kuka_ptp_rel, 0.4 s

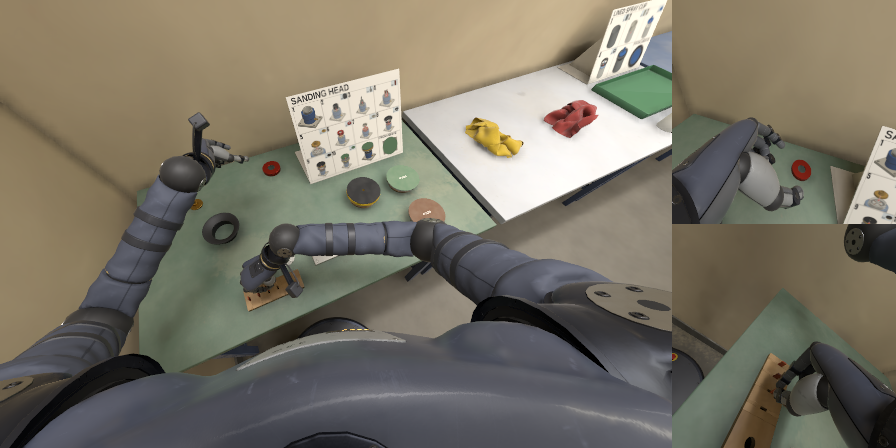R joints 41 6 -84 94 56 -59 -24, 291 164 55, 0 0 -100, -26 97 0, 0, tips 15 39 124, 16 52 125, 6 44 65, -10 41 57, -22 41 52. L joints 25 34 -28 110 10 -65 100, 628 202 241, 53 -53 -66, -71 -71 0, 40, tips 15 -9 124, 15 -84 125, 6 -43 74, -10 -40 66, -21 -39 60. Torso joints 857. Base. Camera 115 -9 690, 48 -7 -87, -14 -99 0

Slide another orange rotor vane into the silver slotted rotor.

R: PTP_REL {A1 4.06, A2 10.18, A3 5.15, A4 9.42, A5 6.50, A6 -3.65, A7 -0.86}
R: SET_middle({middle_x 0.0, middle_y 1.1, middle_z -0.5})
R: SET_ring({ring_x 0.1, ring_y 1.0, ring_z -1.3})
L: PTP_REL {A1 -0.05, A2 0.06, A3 0.05, A4 0.04, A5 0.05, A6 0.03, A7 0.01}
L: GRIP(39.6)
